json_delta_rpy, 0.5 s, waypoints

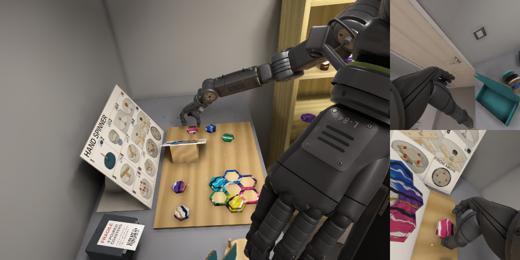R 243 -737 58, 0 0 -100, 47 -88 0, 56, tips 13 5 105, 20 74 105, 5 74 105, -9 33 56, -19 33 49. L 567 5 519, 0 0 -100, -100 0 0, 81, tips 13 10 103, 18 -89 104, 3 -90 105, -11 -90 102, -24 -88 86. Base. Camera 708 84 749, -40 -68 -61, -82 57 -10

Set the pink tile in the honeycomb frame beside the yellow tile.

{"right": {"position": {"x": -4.3, "y": -7.4, "z": -35.3}, "rotation": {"roll": -0.2, "pitch": 0.5, "yaw": -3.9}, "thumb": {"thumb_x": 0.1, "thumb_y": -0.5, "thumb_z": -0.8}, "index": {"index_x": 0.0, "index_y": -0.2, "index_z": 0.0}, "middle": {"middle_x": 0.0, "middle_y": 0.5, "middle_z": 0.0}, "ring": {"ring_x": 0.0, "ring_y": -0.1, "ring_z": 0.0}, "little": {"little_x": 0.2, "little_y": 0.0, "little_z": 0.1}}, "left": {"position": {"x": -0.3, "y": 0.1, "z": 0.1}, "rotation": {"roll": -0.1, "pitch": 0.0, "yaw": 0.0}}, "base": {"forward": 0.0, "left": 0.1, "turn_left": 0.0}}
